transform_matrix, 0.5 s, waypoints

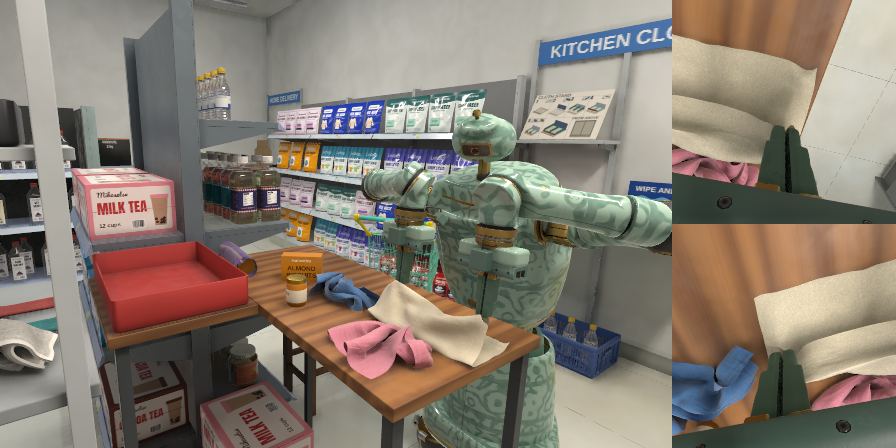R 589 102 82, 9 0 -100, -5 100 -1, 1. L 582 305 80, 8 0 -100, -4 100 0, 2. Base. Camera 1200 712 374, -56 -80 -20, -82 57 2
right matrix: -0.995 -0.054 0.088 0.589 -0.055 0.999 -0.001 0.102 -0.088 -0.006 -0.996 0.082; gripper: 0.001
left matrix: -0.996 -0.044 0.080 0.582 -0.044 0.999 0.002 0.305 -0.080 -0.002 -0.997 0.080; gripper: 0.002
base: 0.000 0.000 0.000

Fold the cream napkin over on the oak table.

right matrix: -0.998 -0.069 0.013 0.565 -0.069 0.998 -0.002 0.101 -0.012 -0.003 -1.000 0.053; gripper: 0.000
left matrix: -0.999 -0.051 0.002 0.557 -0.051 0.999 -0.001 0.305 -0.002 -0.001 -1.000 0.051; gripper: 0.004
